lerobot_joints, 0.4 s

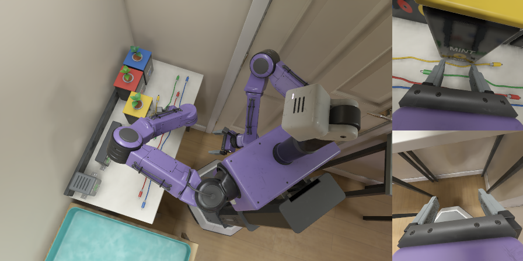R joints 99 -10 33 132 -18 80 113, 264 27 818, 47 48 -74, 72 -70 0, 94. L joints 103 34 48 120 18 101 107, 481 218 896, 49 45 -74, 67 -74 0, 58. Torso joints 795. Base. Camera 70 362 1967, 24 -24 -94, -52 -85 8
{"right_j1.pos": 99.1, "right_j2.pos": -9.7, "right_j3.pos": 32.7, "right_j4.pos": 132.4, "right_j5.pos": -17.6, "right_j6.pos": 79.7, "right_j7.pos": 113.3, "right_grip.pos": 100, "left_j1.pos": 103.2, "left_j2.pos": 34.0, "left_j3.pos": 47.8, "left_j4.pos": 119.6, "left_j5.pos": 18.1, "left_j6.pos": 100.9, "left_j7.pos": 107.2, "left_grip.pos": 61, "t1.pos": 795.1, "forward.pos": 0.0, "left.pos": 0.0, "turn_left.pos": 0.0}

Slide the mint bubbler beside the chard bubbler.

{"right_j1.pos": 99.0, "right_j2.pos": -9.7, "right_j3.pos": 32.7, "right_j4.pos": 132.3, "right_j5.pos": -17.6, "right_j6.pos": 79.6, "right_j7.pos": 113.3, "right_grip.pos": 100, "left_j1.pos": 102.8, "left_j2.pos": 34.2, "left_j3.pos": 47.7, "left_j4.pos": 119.1, "left_j5.pos": 17.9, "left_j6.pos": 100.2, "left_j7.pos": 107.3, "left_grip.pos": 61, "t1.pos": 795.1, "forward.pos": 0.0, "left.pos": 0.0, "turn_left.pos": 0.0}
